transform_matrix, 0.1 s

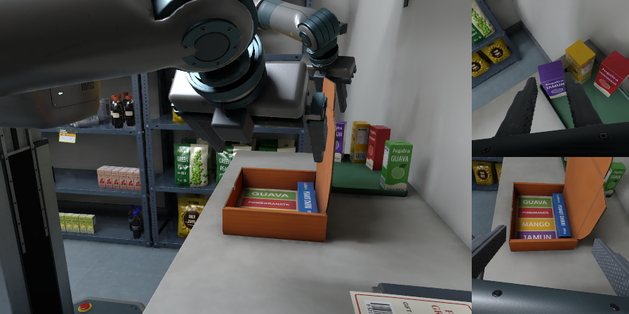R 609 -321 1049, 15 80 -58, 98 -18 0, 128. L 762 212 1036, 26 64 -72, 90 -44 -6, 40. Base. Camera 636 -774 1166, -14 95 -28, 99 15 0
right matrix: 0.109 0.983 0.148 0.609 0.574 -0.184 0.798 -0.321 0.812 -0.002 -0.584 1.049; gripper: 0.128
left matrix: 0.354 0.898 0.261 0.762 0.635 -0.436 0.638 0.212 0.687 -0.060 -0.725 1.036; gripper: 0.040
base: 0.000 0.000 0.000

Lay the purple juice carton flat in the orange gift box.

right matrix: 0.109 0.983 0.148 0.609 0.574 -0.184 0.798 -0.320 0.811 -0.002 -0.584 1.049
left matrix: 0.242 0.941 0.239 0.764 0.666 -0.340 0.664 0.215 0.705 -0.001 -0.709 1.018
